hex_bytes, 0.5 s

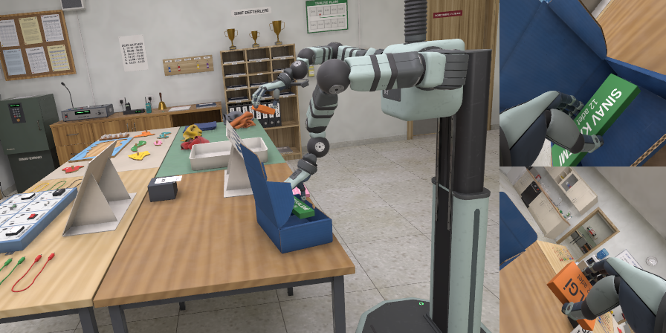R 36 197 1486, -38 91 -16, -83 -42 -36, 51, tips 12 8 105, 17 74 108, 3 71 106, -10 71 102. L 97 480 1210, 4 100 0, 96 -4 27, 45, tips 13 -9 105, 17 -67 105, 4 -66 105, -10 -66 102. Base. Camera 1355, -3 27 96, 100 10 0

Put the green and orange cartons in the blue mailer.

7FC7FD7FE8008008008D180080080080080080080080080080080080080B794AE4800800800A10800800800800800800800800800800800800800800800
